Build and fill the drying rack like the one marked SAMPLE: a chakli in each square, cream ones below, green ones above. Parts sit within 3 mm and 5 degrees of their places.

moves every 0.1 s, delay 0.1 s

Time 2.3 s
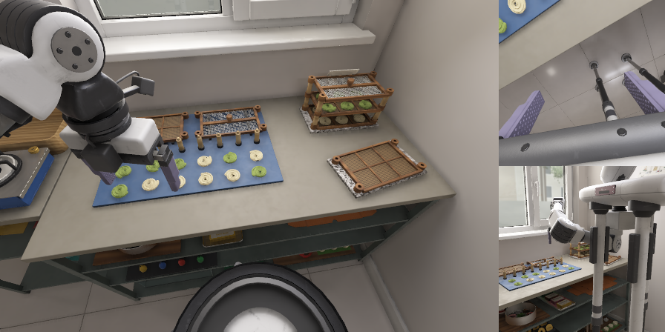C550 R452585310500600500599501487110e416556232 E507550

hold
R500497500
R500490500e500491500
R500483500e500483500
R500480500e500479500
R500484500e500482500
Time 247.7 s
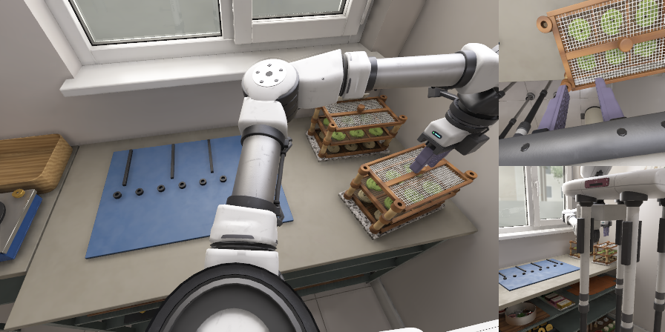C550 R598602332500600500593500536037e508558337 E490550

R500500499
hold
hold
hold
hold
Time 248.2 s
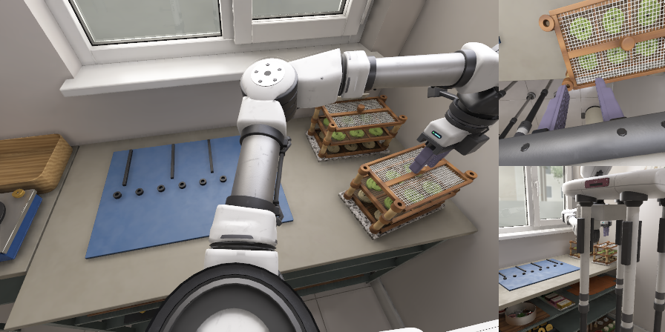C550 R598602332500600500593500536037e508558337 E490550

hold
hold
hold
hold
hold
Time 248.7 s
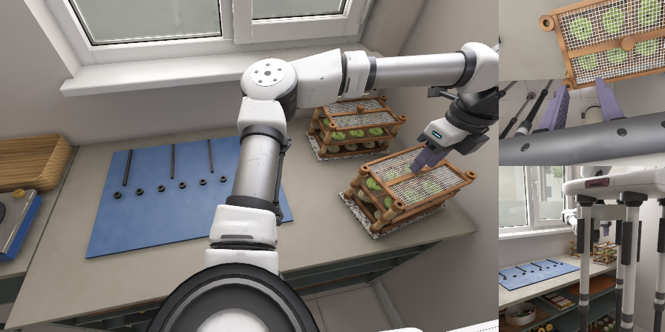C550 R598602332500600500593500536037e508558337 E490550

done
